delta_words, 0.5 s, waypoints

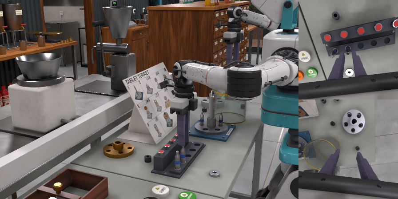R 420 365 1806, 0 100 0, 66 0 75, 54. L 114 513 1182, 0 100 1, 48 -1 88, 23. Base. Camera 614, 0 29 96, 100 2 0

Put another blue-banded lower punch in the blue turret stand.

R right 0 tipaway 0 L down 19 near 1 tipaway 0 B499500500
